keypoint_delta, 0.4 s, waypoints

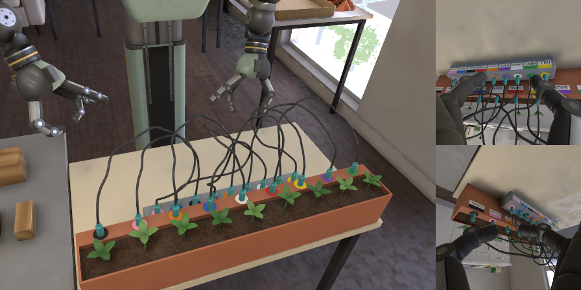R -286 467 591, 45 88 -19, 40 0 92, 24, tips 0 -22 129, 23 101 131, 0 20 131, -23 102 129. L 119 529 794, -5 89 -45, 100 7 4, 59, tips 0 39 145, 23 -103 129, 0 -38 147, -23 -103 129. Base. Camera 711, 4 64 77, 100 -7 0

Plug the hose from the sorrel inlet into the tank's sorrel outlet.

R501500500501500505498500496t500500500i500502498m500500500r500500500 L584451528500506508491507519t500500500i500500500m500500500r500500500 B500500500
